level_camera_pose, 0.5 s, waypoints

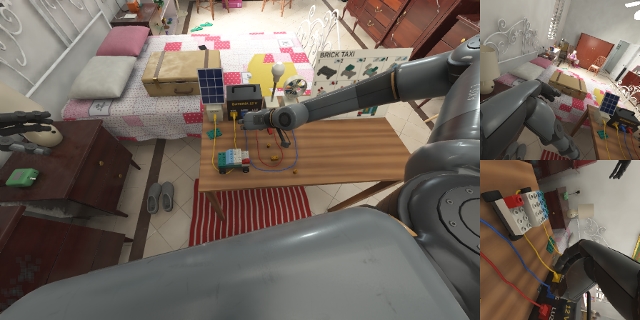R 48 522 475, -3 75 66, -100 -1 -3, 28, tips 17 25 123, 26 69 124, 6 69 124, -13 40 66. L -472 310 253, 70 59 41, 51 -1 -86, 96, tips 17 13 122, 29 -106 123, 6 -107 125, -18 -107 121. Camera 633, 0 86 50, 100 0 0
R512631369497575566400499497028t500500500i500500500m500500500r500500500 L382577313570559541551499414096t500500500i500500500m500500500r500500500

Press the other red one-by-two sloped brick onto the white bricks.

R533637388494597522405501470028
